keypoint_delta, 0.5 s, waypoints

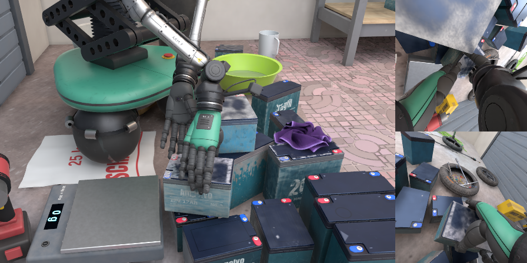R 41 488 666, 12 99 -2, -32 2 -95, 96, tips 2 8 125, 24 132 109, 6 117 125, -10 120 116, -35 118 92. L -53 387 714, -32 -14 -94, -14 -97 19, 35, tips 55 -103 74, 24 -147 93, 2 -160 94, -18 -145 97, -39 -121 88. Camera 671, 0 50 87, 100 -1 0

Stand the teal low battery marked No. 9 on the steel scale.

R504488511501503481496497503t505537495i500500500m498477504r497478508l500501499 L497492494495491509490460506t500500500i505506508m504514516r501500501l499498497
